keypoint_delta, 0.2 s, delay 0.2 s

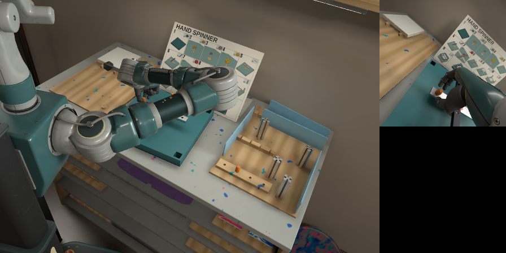R -111 752 941, -1 100 5, 43 -4 90, 25, tips 15 27 124, 24 67 125, 6 67 125, -10 41 64, -22 39 59. Base. Camera 1708, 6 68 73, 100 -9 0

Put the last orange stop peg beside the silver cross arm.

R532463477503501492495501505t500500500i500501500r500500502l501500500
